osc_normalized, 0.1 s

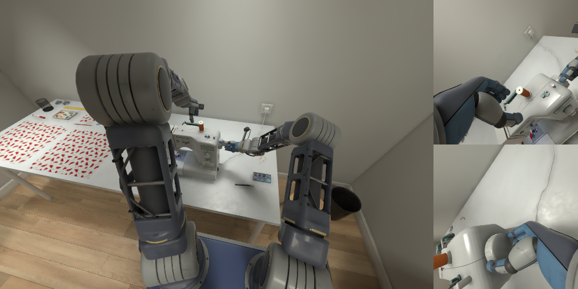R 764 116 233, 1 100 0, 50 0 -87, 36, tips 13 7 105, 12 74 108, 5 37 53, -9 35 48. L 717 242 432, 0 0 -100, -100 0 0, 42, tips 13 -12 105, 17 -66 106, 3 -67 105, -11 -67 102. Camera 141 16 882, 68 14 -72, 20 -98 0

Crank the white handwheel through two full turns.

[0.000, 0.000, 0.000, 0.002, -0.151, 0.001, 0.46, 0.000, 0.000, 0.000, 0.000, 0.000, 0.000, 0.000, 0.000, 0.000, 0.000, 0.000, 0.000, 0.000, 0.000, 0.000, 0.000, 0.000, 0.000, -0.05, 0.000, 0.000, 0.000, 0.000, 0.000, 0.000, 0.000, 0.000, 0.000, 0.000, 0.000, 0.000]
